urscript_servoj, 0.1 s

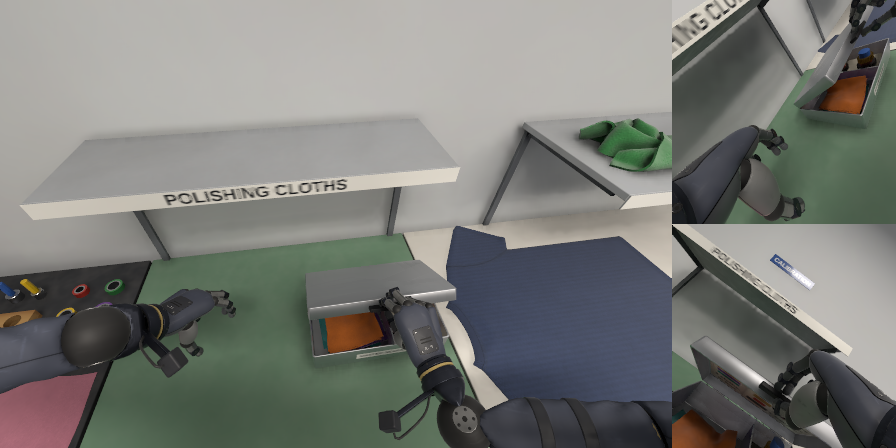R joints 36 52 -94 125 -62 -67 106, 450 -105 192, 76 23 -61, 58 18 79, 9, tips 15 34 124, 23 58 126, 6 60 124, -10 41 61, -21 40 55. L joints 68 79 -99 133 29 -39 55, 415 242 173, 8 -5 -100, -90 43 -9, 70, tips 15 -4 124, 24 -90 125, 6 -89 125, -10 -41 66, -21 -39 60. Torso joints 804. Head 0 43. Camera 133 0 721, 73 0 -68, 0 -100 0
servoj([0.6258, 0.9079, -1.6379, 2.1903, -1.0804, -1.1663, 1.8526]) # right
rq_move(230) # right
set_thumb([0.015, 0.034, 0.124]) # right
set_index([0.023, 0.058, 0.126]) # right
set_middle([0.006, 0.060, 0.124]) # right
set_ring([-0.010, 0.041, 0.061]) # right
set_little([-0.021, 0.040, 0.055]) # right
servoj([1.1781, 1.3803, -1.7327, 2.3147, 0.5120, -0.6753, 0.9565]) # left
rq_move(69) # left
set_thumb([0.015, -0.004, 0.124]) # left
set_index([0.024, -0.090, 0.125]) # left
set_middle([0.006, -0.089, 0.125]) # left
set_ring([-0.010, -0.041, 0.066]) # left
set_little([-0.021, -0.039, 0.060]) # left
set_torso([0.804])
set_head([0.0001, 0.7499])

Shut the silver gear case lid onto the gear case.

servoj([0.5847, 0.8922, -1.6604, 2.1374, -1.1948, -1.1937, 1.9195]) # right
rq_move(219) # right
set_thumb([0.015, 0.032, 0.125]) # right
set_index([0.023, 0.061, 0.126]) # right
set_middle([0.006, 0.062, 0.125]) # right
set_ring([-0.010, 0.041, 0.063]) # right
set_little([-0.021, 0.040, 0.057]) # right
servoj([1.1776, 1.3797, -1.7330, 2.3132, 0.5111, -0.6743, 0.9565]) # left
rq_move(68) # left
set_middle([0.006, -0.090, 0.125]) # left
set_little([-0.021, -0.039, 0.059]) # left
